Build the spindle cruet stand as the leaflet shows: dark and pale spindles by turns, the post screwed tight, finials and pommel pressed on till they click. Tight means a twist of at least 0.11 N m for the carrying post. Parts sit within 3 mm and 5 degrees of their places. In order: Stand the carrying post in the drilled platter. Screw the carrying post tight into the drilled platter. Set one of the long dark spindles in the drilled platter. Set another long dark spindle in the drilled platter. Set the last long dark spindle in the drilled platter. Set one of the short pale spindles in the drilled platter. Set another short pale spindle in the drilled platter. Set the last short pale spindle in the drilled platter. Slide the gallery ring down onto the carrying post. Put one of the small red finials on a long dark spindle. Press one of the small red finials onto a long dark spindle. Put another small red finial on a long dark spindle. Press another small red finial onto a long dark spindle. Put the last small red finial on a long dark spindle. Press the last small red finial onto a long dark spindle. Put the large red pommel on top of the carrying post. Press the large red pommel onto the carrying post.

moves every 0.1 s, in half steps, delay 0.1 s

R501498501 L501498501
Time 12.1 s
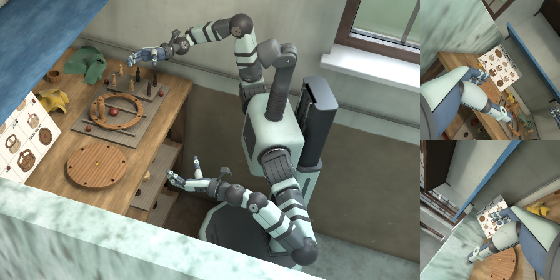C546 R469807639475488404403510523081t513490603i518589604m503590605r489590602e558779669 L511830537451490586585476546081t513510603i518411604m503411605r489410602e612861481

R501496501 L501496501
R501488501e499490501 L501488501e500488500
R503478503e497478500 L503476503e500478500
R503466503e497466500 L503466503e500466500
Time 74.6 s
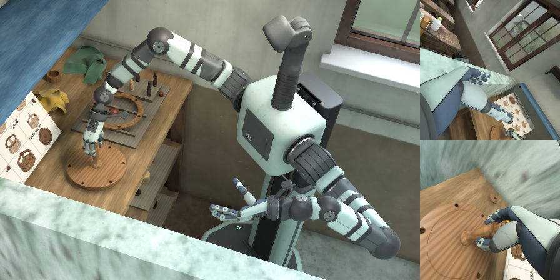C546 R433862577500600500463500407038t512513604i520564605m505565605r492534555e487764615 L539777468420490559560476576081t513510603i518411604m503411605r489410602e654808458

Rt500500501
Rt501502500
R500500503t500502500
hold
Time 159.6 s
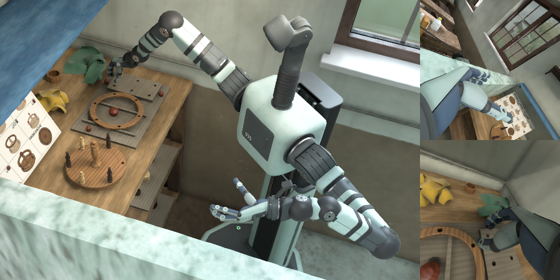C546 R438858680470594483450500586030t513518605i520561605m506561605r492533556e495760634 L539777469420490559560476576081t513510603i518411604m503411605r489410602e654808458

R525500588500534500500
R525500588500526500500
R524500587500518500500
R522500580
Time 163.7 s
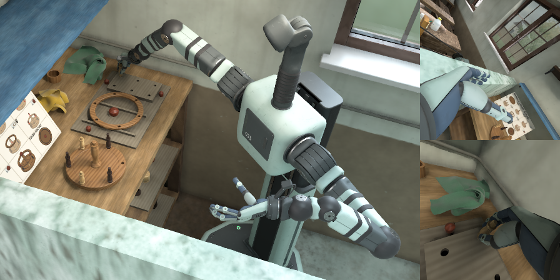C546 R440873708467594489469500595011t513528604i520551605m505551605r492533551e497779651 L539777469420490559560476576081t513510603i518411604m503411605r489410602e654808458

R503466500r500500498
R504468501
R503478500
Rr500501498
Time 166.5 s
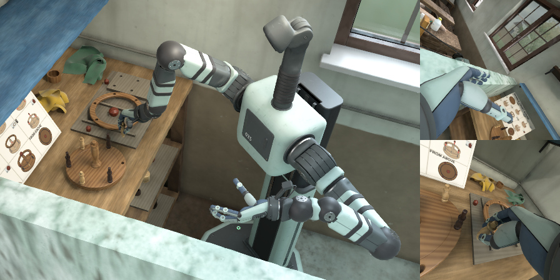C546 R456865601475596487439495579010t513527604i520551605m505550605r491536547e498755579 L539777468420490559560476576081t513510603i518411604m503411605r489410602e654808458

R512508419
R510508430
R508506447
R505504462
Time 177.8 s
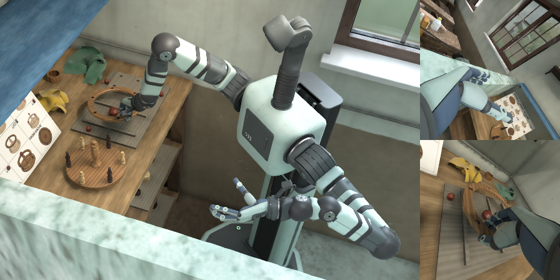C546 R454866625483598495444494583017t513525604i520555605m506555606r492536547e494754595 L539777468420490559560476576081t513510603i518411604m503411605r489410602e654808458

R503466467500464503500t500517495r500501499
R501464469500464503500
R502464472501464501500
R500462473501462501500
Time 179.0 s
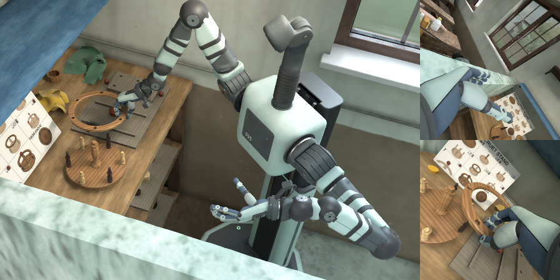C546 R455843605489598485402491516017t512525604i519554605m506555606r492536546e515734613 L539777469420490559560476576081t513510603i518411604m503411605r489410602e654808458

R501486460501462501500e502498489
R501504460501462501500e483510489
R501524469500464503500e466522504
R502536477499464501500e457532526
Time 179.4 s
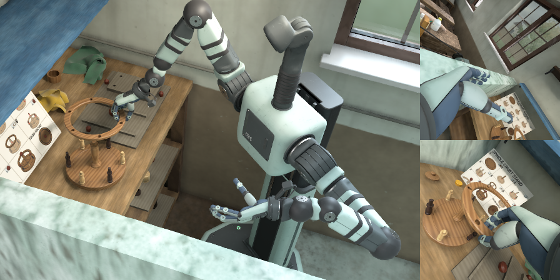C546 R455841596492598484401491489017t512525604i519554605m506555606r492536546e512735612 L539777468420489559560476576081t513510603i518411604m503411605r489410602e654808458

R501542482499464501500
R502544483501466501500
R504544484501468501500
R502540483499476501500
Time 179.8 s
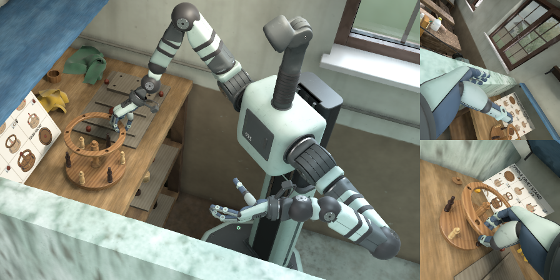C546 R455851592496599483407490464017t512525604i519554605m506555606r492536546e503744618 L539777469420490559560476576081t513510603i518411604m503411605r489410602e654808458

R504536484499488501500
R504526490
R501510496
hold
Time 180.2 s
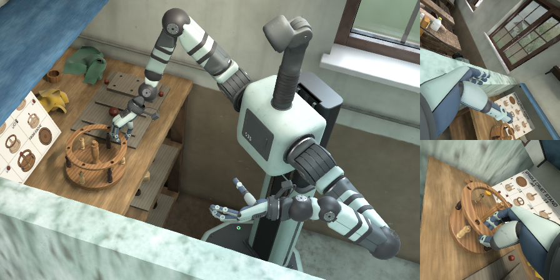C546 R456858589497598483411490456017t512525604i519554605m506555606r492536546e498749619 L539777468420490559560476576081t513510603i518411604m503411605r489410602e654808458

R501498501
hold
R497500500500502500500
R493504496499506499500
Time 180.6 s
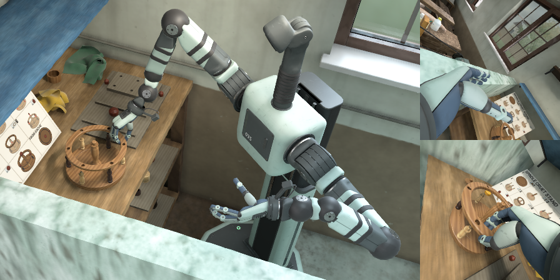C546 R456858589497598483410490457017t512525604i519554605m506555606r492536546e498749619 L539777468420490559560476576081t513510603i518411604m503411605r489410602e654808458

R491506495499508499500
hold
R500498500
hold
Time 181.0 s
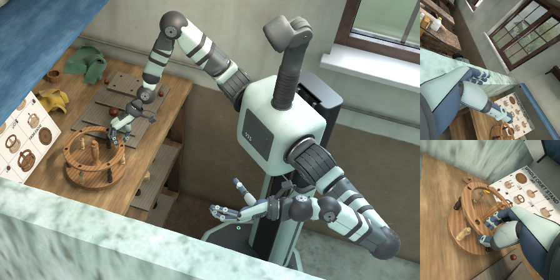C546 R454859588498598482409491460017t512525604i519554605m506555606r492536546e497750618 L539777468420490559560476576081t513510603i518411604m503411605r489410602e654808458

hold
hold
hold
R503500503
R503506503
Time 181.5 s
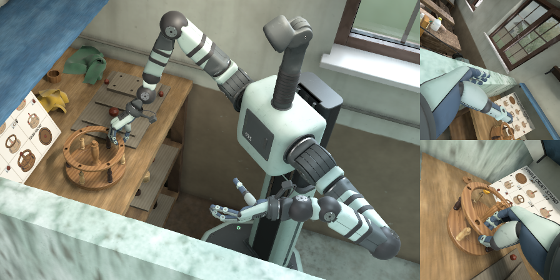C546 R454859588498598482409491460017t512525604i519554605m506555606r492536546e497750618 L539777468420490559560476576081t513510603i518411604m503411605r489410602e654808458

R503512503
R501516501
R501516501m499488494
hold
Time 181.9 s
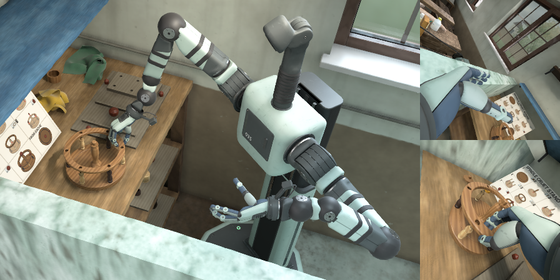C546 R454862588498598482409491460017t512525604i519554605m506555606r492536546e495752618 L539777468420490559560476576081t513510603i518411604m503411605r489410602e654808458

hold
R501498501
hold
hold
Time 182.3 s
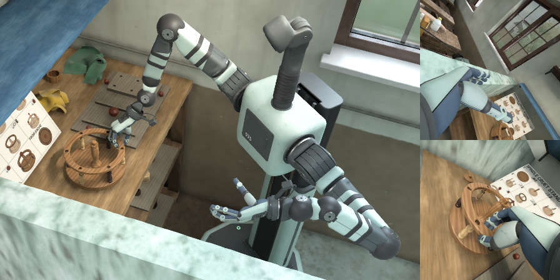C546 R454863588498598482409491460017t512525604i519554605m505554606r492536546e495753618 L539777468420490559560476576081t513510603i518411604m503411605r489410602e654808458

R501500501500498500500
hold
R501502501497500500500
R503506500
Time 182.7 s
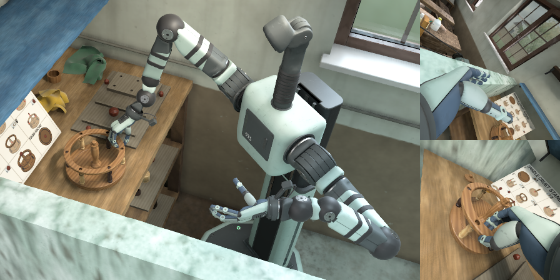C546 R454863588498598482409491460017t512524604i519554605m505554606r492536546e494753619 L539777468420490559560476576081t513510603i518411604m503411605r489410602e654808458

R501510501499500501500
R500512500
R501516501
R501516501499500501500
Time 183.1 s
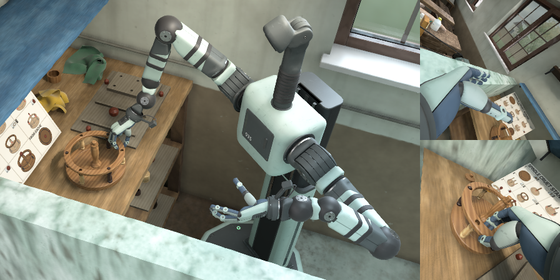C546 R454866588498598481409491460017t512524604i519554605m505554606r492536546e493756619 L539777468420490559560476576081t513510603i518411604m503411605r489410602e654808458

R501510501
hold
hold
hold
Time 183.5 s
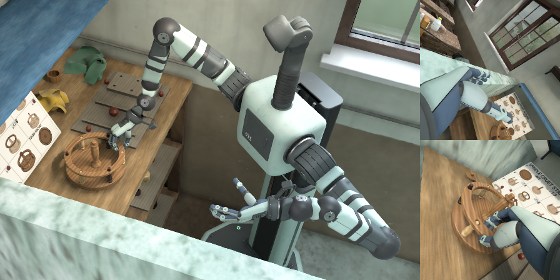C546 R454868588498598481409490460017t512524604i519554605m505554606r492536546e492758620 L539777468420490559560476576081t513510603i518411604m503411605r489410602e654808458

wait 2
Rt501509498i500495499m500494498
Rt499500500i500499500m500499500
Rt500499500i500501500m500501500
hold
Rt500500499i500501500m500501500
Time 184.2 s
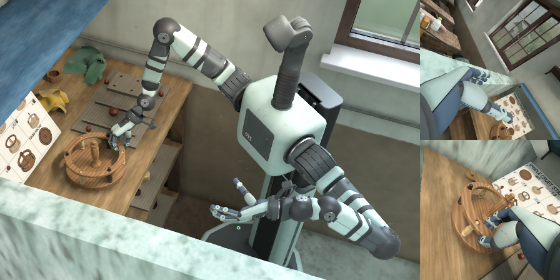C546 R454868588498598481409490460021t512522605i520555606m505556606r492536546e492758620 L539777468420490559560476576081t513510603i518411604m503411605r489410602e654808458

Rt500499500i500501500m500501500
Rt500495500i500505500m500505500
Rt500493500i500507500m500507499r500499504
Rt501495500m500505499
Rr500499504
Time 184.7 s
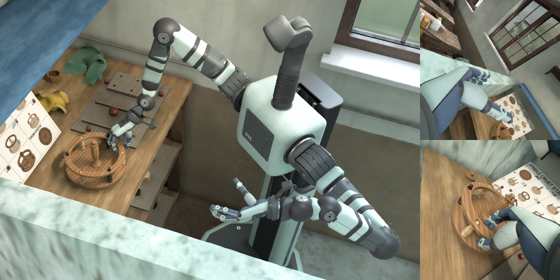C546 R454868588497598481409490460033t512516605i520562606m505562605r492536549e492758620 L539777468420490559560476576081t513510603i518411604m503411605r489410602e654808458

Rr500499504
Rr500499504
Rr500499504
hold
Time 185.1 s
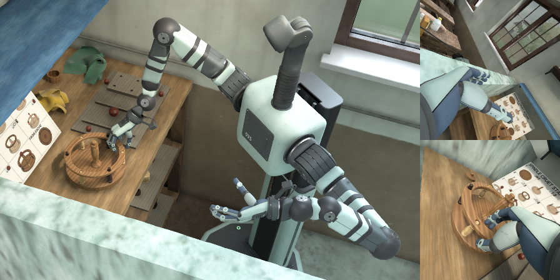C546 R454868588497598481409490460034t513516605i520563606m505563605r492534554e492758620 L539777468420490559560476576081t513510603i518411604m503411605r489410602e654808458

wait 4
R503498500
hold
hold
hold
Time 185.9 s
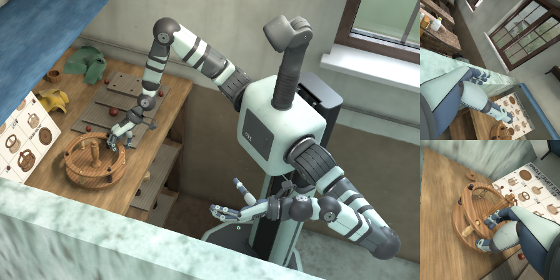C546 R454868587497598481409490460034t513516605i520563606m505563605r492534555e492758620 L539777468420490559560476576081t513510603i518411604m503411605r489410602e654808458

R500486503
R502472504
R502460504
R503452503
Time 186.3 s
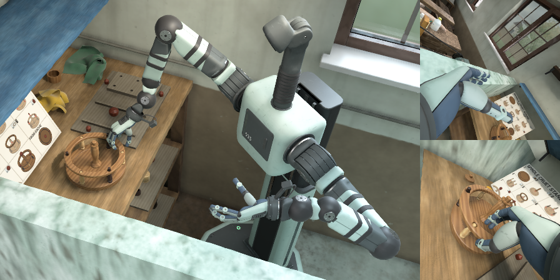C546 R454863588497598481409490460034t513516605i520563606m505563605r492534555e495753619 L539777468420490559560476576081t513510603i518411604m503411605r489410602e654808458

R502446504
R502446504
R502466504
R503488503
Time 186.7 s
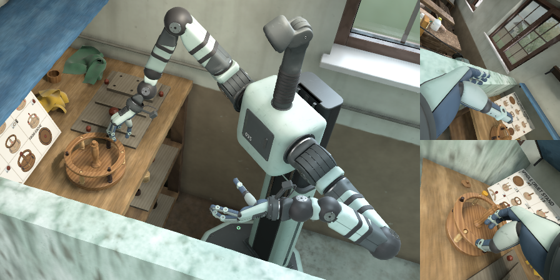C546 R455853588497598481409490460034t513516605i520563606m505563605r492534555e501745618 L539777468420489559560476576081t513510603i518411604m503411605r489410602e654808458

hold
hold
hold
R501498501
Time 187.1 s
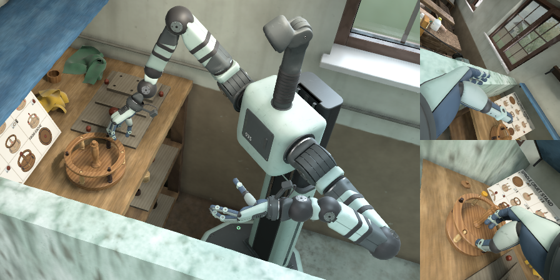C546 R455853588497598481409490460035t513516605i520563606m505563605r492534555e502745618 L539777468420490559560476576081t513510603i518411604m503411605r489410602e654808458

Ri500501500
Rt500494501i499508501m499493497
Rt499485501i496517501m499481483
Rt500478499i494521499m500476467
Rt500480498i495517497m500483464
Ri497509497m501494477
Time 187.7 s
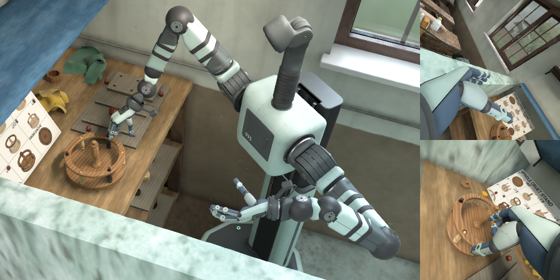C546 R454853588497598481409490460054t512495605i514585605m505538573r492534555e502745618 L539777468420490559560476576081t513510603i518411604m503411605r489410602e654808458

hold
Rm500500496
hold
hold
hold
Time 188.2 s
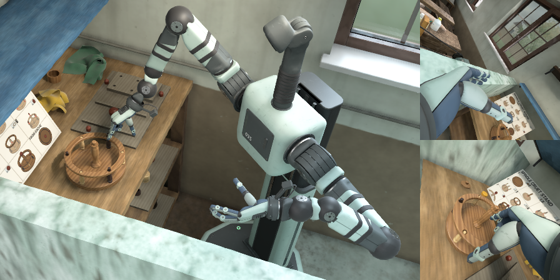C546 R455853588497598481409490460059t512490603i513585605m505537562r492534555e502745618 L539777468420490559560476576081t513510603i518411604m503411605r489410602e654808458

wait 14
R489494515500504500500t500506501i499499500
R476490529500510500500t500509501i499495500
R464490545500520497500t500511501i499493500
R457494553498530496500t500511500i500493499
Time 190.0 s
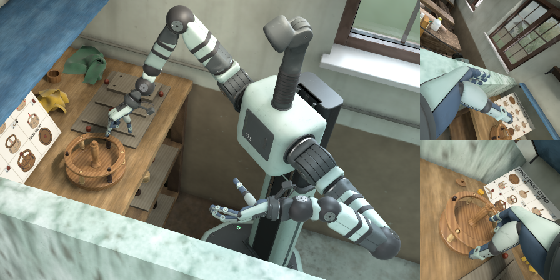C546 R450851594497598481406491467047t513498604i512579607m505537562r492534555e502745619 L539777468420490559560476576081t513510603i518411604m503411605r489410602e654808458

R453502557498534496500t500511500i500495499
R453512557498536496500t500511500i500494499
R454522556498536496500t500511500i500492500
R454528556498536496500t500509500i500490500
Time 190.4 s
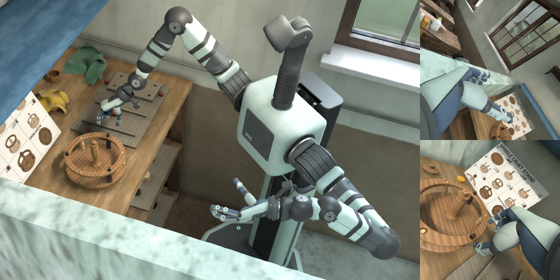C546 R439854605495598481400494492029t513512605i512570605m505537562r492534555e499748619 L539777468420490559560476576081t513510603i518411604m503411605r489410602e654808458

R454530556498536496500t500502500i500495500
R456530554498536496500t500501500i500495500
R457530553498536496500t500499500i500498500
R457530553498536496500t501505499i501493499r500500499
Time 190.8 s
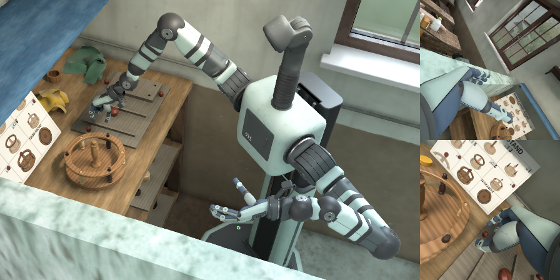C546 R429861617494598480402498519022t513515605i513563606m505537562r492534555e494755620 L539777468420490559560476576081t513510603i518411604m503411605r489410602e654808458

R460532550500534497500t500501500i500498500r499500500
R462530544499530499500t500501500i500498500r500500501
R469524537499516499500t500507499i500492499m500500499r500500499
R479518529t500501500i499500500m500500501r501500500
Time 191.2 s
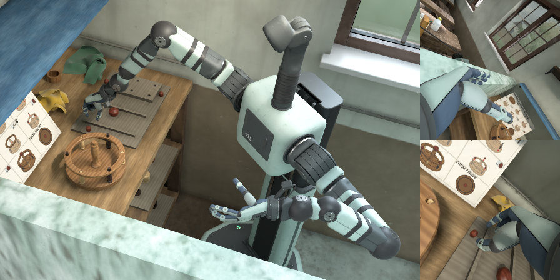C546 R421867626492598480408500538017t513518604i513559605m505537562r492534555e489763621 L539777468420490559560476576081t513510603i518411604m503411605r489410602e654808458

R491510516i500502500m500500501
Rr500500501
hold
hold
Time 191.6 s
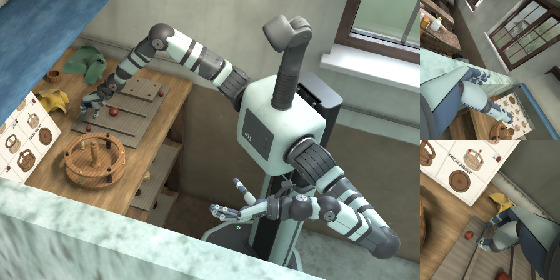C546 R419869628493598481407500538018t513518604i513561605m505537563r492534556e488765622 L539777469420490559560476576081t513510603i518411604m503411605r489410602e654808458

hold
hold
R500516497500502500500
R498532493
R495542490
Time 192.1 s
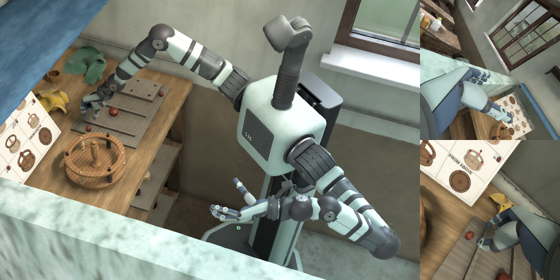C546 R419871628492598481408500539018t513518604i513561605m505537563r492534556e486768621 L539777468420490559560476576081t513510603i518411604m503411605r489410602e654808458

R494542492
R495540493
R498532493
R500524494
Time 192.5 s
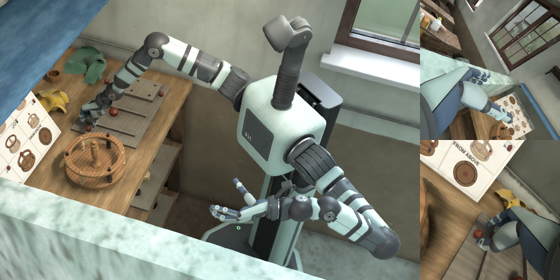C546 R418880626492598481408501539018t513518604i513561605m505537563r492534556e483775620 L539777468420490559560476576081t513510603i518411604m503411605r489410602e654808458

R500518497
hold
R501502499
hold
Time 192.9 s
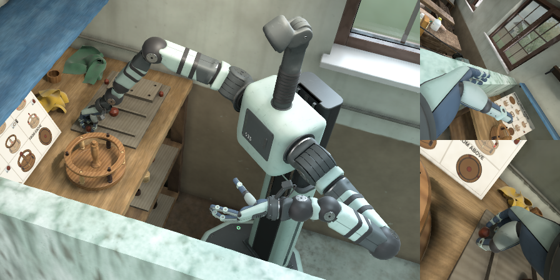C546 R417883625492598481408501539018t513518604i513561605m505537563r492534556e483778620 L539777468420490559560476576081t513510603i518411604m503411605r489410602e654808458

hold
Rt500502500i500499500
Rt500505500i500496500
hold
Rt500504500i500496500
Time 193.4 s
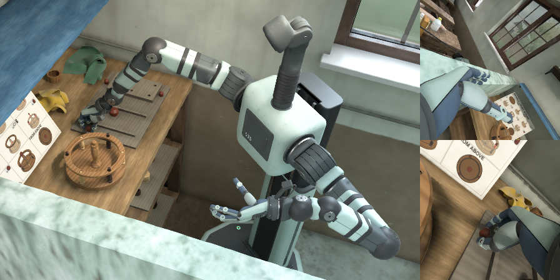C546 R417883625492598481408500539013t513522604i513558605m505537563r492534556e483778620 L539777468420490559560476576081t513510603i518411604m503411605r489410602e654808458

Rt500504500i500495500
hold
Rt500503500i500495500
Rt500499500i500499500
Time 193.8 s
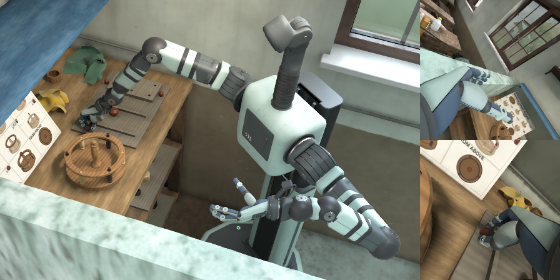C546 R417883625492598481408500539008t513525604i513555606m505537563r492534556e483778620 L539777468420490559560476576081t513510603i518411604m503411605r489410602e654808458

Rt500504499i500495499m500500499r500500499
Rt501509497i501491497m500500497r500500497
R501498501t501512497i501489497
R501490501m500500497
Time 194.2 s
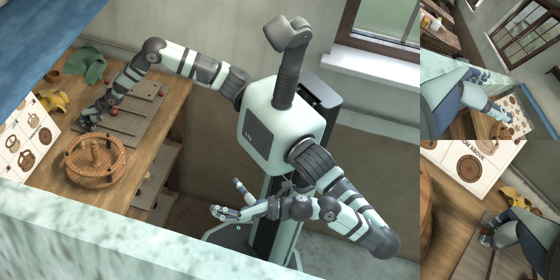C546 R417883625492598481408501539007t513526604i513553605m505537560r492534553e483778620 L539777468420490559560476576081t513510603i518411604m503411605r489410602e654808458

R501482501i502489497m500500497r500500498
R503476500r500500498
R503472500m500500497r500500498
R501466501
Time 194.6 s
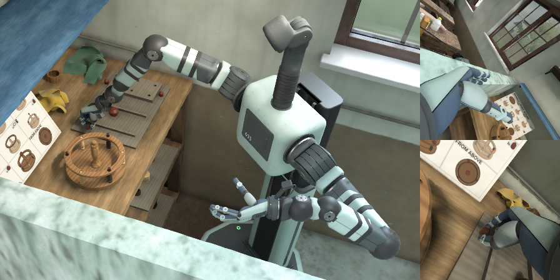C546 R417879625492598481408500539006t513526604i514553606m505537557r492534551e484774620 L539777468420490559560476576081t513510603i518411604m503411605r489410602e654808458

R501468501m500500498r500500498
R501480501m500500498r500500498
R503492500
Rm500501498r500501498
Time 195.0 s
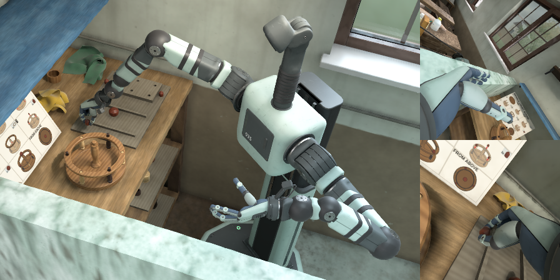C546 R418875625492598481408500539006t513526604i514553606m505537554r492534549e485770620 L539777468420490559560476576081t513510603i518411604m503411605r489410602e654808458

R500498500
R501496499
R500486489
R498474476r500501499
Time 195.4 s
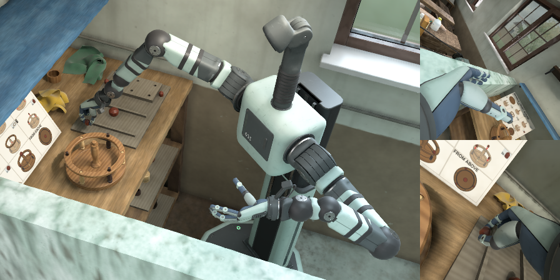C546 R417874624492598481408500539007t513526604i514553606m505538553r492535548e485769619 L539777469420490559560476576081t513510603i518411604m503411605r489410602e654808458

R495462461
R494454451
R492450438
R490450425
